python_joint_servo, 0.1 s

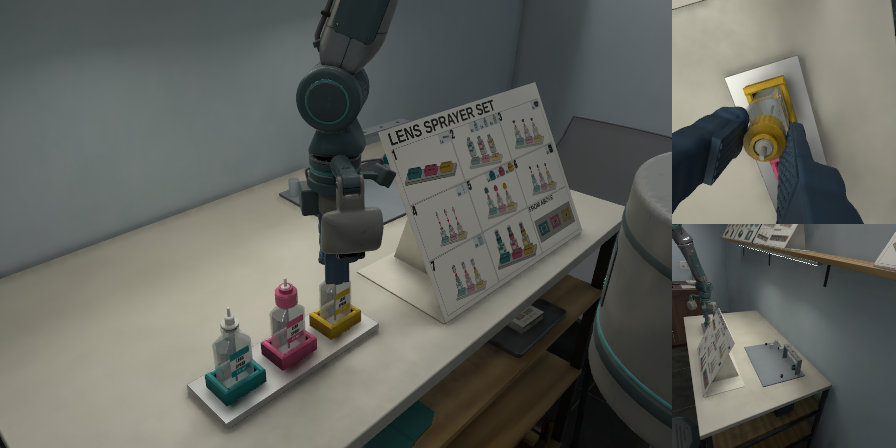R joints -32 46 113 0 20 -22, 446 260 111, 0 -1 -100, -82 58 0, 28. Torso joints 321. Base. Camera 3 714 532, 61 -63 -48, -72 -70 -1
arm.servo_j([-0.560, 0.810, 1.978, -0.007, 0.356, -0.390])
arm.gripper.move(0.028)
torso.move(0.321)
base.move(0.000, 0.000, 0.000)

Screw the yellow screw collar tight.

arm.servo_j([-0.559, 0.815, 1.959, 0.003, 0.367, 0.106])
arm.gripper.move(0.019)
